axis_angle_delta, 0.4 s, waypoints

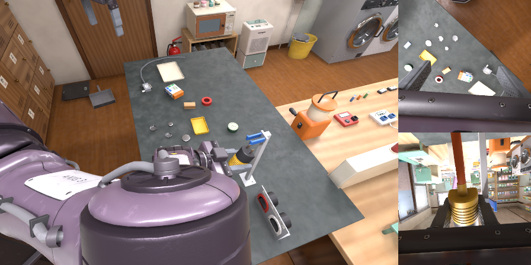R 437 -447 278, 75 -57 -33, 61 80 -1, 39. L 477 81 492, 0 0 -100, 0 100 0, 110. Base. Camera 112 -508 771, 53 34 -78, 57 -82 3

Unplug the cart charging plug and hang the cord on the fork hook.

right position: 1.2 1.5 5.3; rotation: -0.60 -0.80 -0.01 14.0; gripper: 3.0
left position: 0.0 0.1 0.0; rotation: -0.93 -0.36 -0.03 0.1
base: 0.0 0.0 0.0
